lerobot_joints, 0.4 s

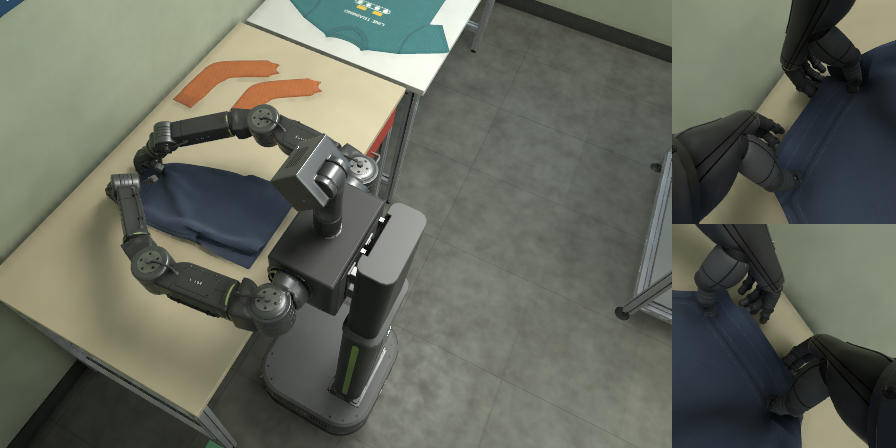R joints 90 12 -105 48 -92 45 -159, 709 -64 834, -4 -2 -100, 94 33 -5, 30, tips 11 15 104, 18 57 106, 3 57 105, -11 56 102, -23 58 92. L joints 82 12 -87 52 66 -53 28, 704 43 835, -1 1 -100, -95 31 1, 44, tips 12 -16 104, 18 -87 105, 4 -57 106, -11 -58 102, -23 -56 92. Torso joints 621. Base. Camera -209 540 2158, 21 -47 -86, -88 -48 5
{"right_j1.pos": 89.5, "right_j2.pos": 11.7, "right_j3.pos": -105.4, "right_j4.pos": 47.6, "right_j5.pos": -92.1, "right_j6.pos": 45.5, "right_j7.pos": -158.6, "right_grip.pos": 37, "right_thumb_x.pos": 11.4, "right_thumb_y.pos": 14.6, "right_thumb_z.pos": 104.3, "right_index_x.pos": 17.7, "right_index_y.pos": 56.8, "right_index_z.pos": 105.6, "right_middle_x.pos": 3.5, "right_middle_y.pos": 56.5, "right_middle_z.pos": 105.2, "right_ring_x.pos": -10.8, "right_ring_y.pos": 56.3, "right_ring_z.pos": 102.2, "right_little_x.pos": -23.4, "right_little_y.pos": 57.5, "right_little_z.pos": 91.6, "left_j1.pos": 81.7, "left_j2.pos": 12.3, "left_j3.pos": -87.0, "left_j4.pos": 52.1, "left_j5.pos": 66.0, "left_j6.pos": -52.6, "left_j7.pos": 28.2, "left_grip.pos": 55, "left_thumb_x.pos": 12.0, "left_thumb_y.pos": -15.5, "left_thumb_z.pos": 104.0, "left_index_x.pos": 17.6, "left_index_y.pos": -87.0, "left_index_z.pos": 105.0, "left_middle_x.pos": 3.6, "left_middle_y.pos": -57.4, "left_middle_z.pos": 105.5, "left_ring_x.pos": -10.5, "left_ring_y.pos": -58.2, "left_ring_z.pos": 102.5, "left_little_x.pos": -23.5, "left_little_y.pos": -55.9, "left_little_z.pos": 91.9, "t1.pos": 620.8, "forward.pos": 0.0, "left.pos": 0.0, "turn_left.pos": 0.0}

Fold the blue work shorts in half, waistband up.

{"right_j1.pos": 89.9, "right_j2.pos": 13.5, "right_j3.pos": -106.3, "right_j4.pos": 51.3, "right_j5.pos": -93.5, "right_j6.pos": 44.8, "right_j7.pos": -156.0, "right_grip.pos": 17, "right_thumb_x.pos": 12.5, "right_thumb_y.pos": 23.7, "right_thumb_z.pos": 104.7, "right_index_x.pos": 17.8, "right_index_y.pos": 47.6, "right_index_z.pos": 105.9, "right_middle_x.pos": 3.5, "right_middle_y.pos": 48.7, "right_middle_z.pos": 105.3, "right_ring_x.pos": -10.8, "right_ring_y.pos": 47.5, "right_ring_z.pos": 102.3, "right_little_x.pos": -23.5, "right_little_y.pos": 49.4, "right_little_z.pos": 91.6, "left_j1.pos": 81.4, "left_j2.pos": 13.8, "left_j3.pos": -87.3, "left_j4.pos": 55.0, "left_j5.pos": 65.0, "left_j6.pos": -52.8, "left_j7.pos": 30.0, "left_grip.pos": 42, "left_thumb_x.pos": 12.1, "left_thumb_y.pos": -22.3, "left_thumb_z.pos": 104.6, "left_index_x.pos": 17.4, "left_index_y.pos": -87.1, "left_index_z.pos": 105.1, "left_middle_x.pos": 3.6, "left_middle_y.pos": -48.7, "left_middle_z.pos": 105.3, "left_ring_x.pos": -10.6, "left_ring_y.pos": -48.7, "left_ring_z.pos": 102.6, "left_little_x.pos": -23.6, "left_little_y.pos": -45.9, "left_little_z.pos": 91.9, "t1.pos": 620.2, "forward.pos": 0.0, "left.pos": -0.1, "turn_left.pos": 0.0}
